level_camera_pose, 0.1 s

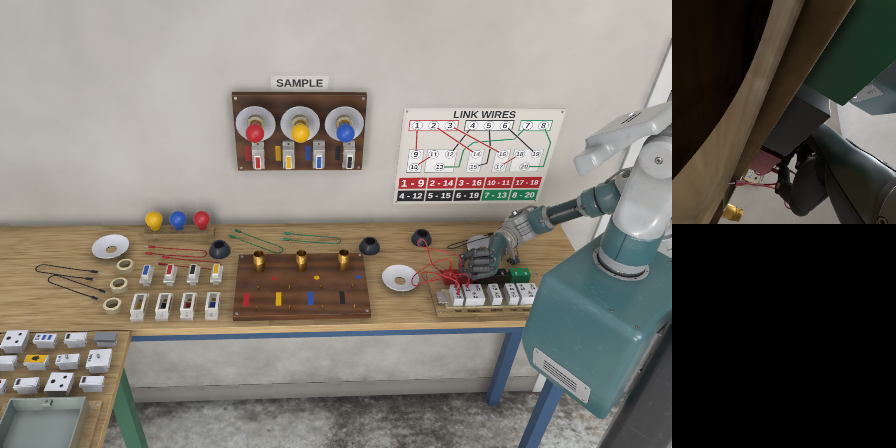R 340 1005 1092, -98 18 -6, 6 -6 -100, 0, tips 17 38 107, 19 52 109, 6 45 63, -11 43 57, -22 41 51. Base. Camera 1916, 2 63 78, 100 -3 0
R585751523402518494506494400000t500500500i500500500m500500500r500500500l500500500 B500500500

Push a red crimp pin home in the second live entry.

R585752523402518494506494400000t501497500i499506499m500499506r501497508l501498508
